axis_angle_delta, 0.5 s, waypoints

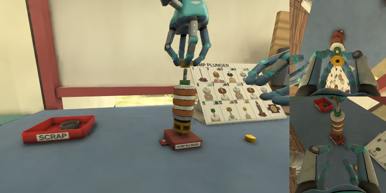R 397 -194 162, 27 70 -65, 50 -68 -53, 44, tips 0 -28 123, 28 0 123, 0 28 123, -29 0 123. L 447 -52 224, 1 1 -100, -4 100 1, 27, tips 0 18 122, 18 0 122, 0 -23 122, -22 0 122. Base. Head 8 10. Camera 170 13 179, 98 14 -17, 14 -99 0

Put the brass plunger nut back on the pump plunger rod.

right position: 0.0 0.0 0.0; gripper: 4.4; thumb: 0.0 0.0 0.0; index: 0.0 0.0 0.0; middle: 0.0 0.1 0.0; ring: 0.0 0.0 0.0
left position: -0.1 0.1 -0.9; rotation: 0.78 0.51 -0.35 0.2; gripper: 1.2; thumb: 0.0 -1.8 -1.0; index: -2.8 0.3 -1.8; middle: 0.3 2.9 -1.8; ring: 3.0 0.3 -1.9
